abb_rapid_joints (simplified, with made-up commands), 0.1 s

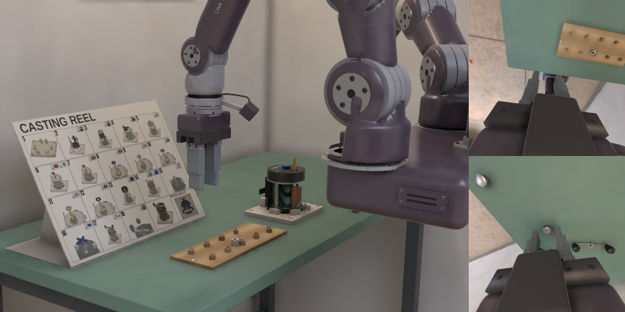R joints 43 50 23 76 1 32 -119, 395 -494 897, 0 1 -100, 97 -24 -1, 32. L joints 0 7 34 111 0 29 0, 369 189 1033, 0 0 -100, -1 -100 0, 32. Torso joints 797. Base. Camera -401 1183 1348, 57 -80 -21, -81 -58 1
T_ROB_R: MoveAbsJ [42.6,49.9,23.1,75.7,1.0,31.8,-119.4], v10, fine, tool0;
T_ROB_R: g_MoveTo 32.0;
T_ROB_L: MoveAbsJ [0.1,6.6,33.5,111.0,-0.3,29.1,-0.2], v10, fine, tool0;
T_ROB_L: g_MoveTo 31.8;
Set_torso [797.0];
Set_base [0.0,0.0,0.0];

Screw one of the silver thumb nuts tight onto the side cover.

T_ROB_R: MoveAbsJ [42.6,50.8,23.4,75.3,0.8,30.7,-119.0], v60, fine, tool0;
T_ROB_L: MoveAbsJ [0.1,6.6,33.5,111.0,-0.4,29.1,-0.1], v10, fine, tool0;
Set_base [-0.1,0.1,0.0];
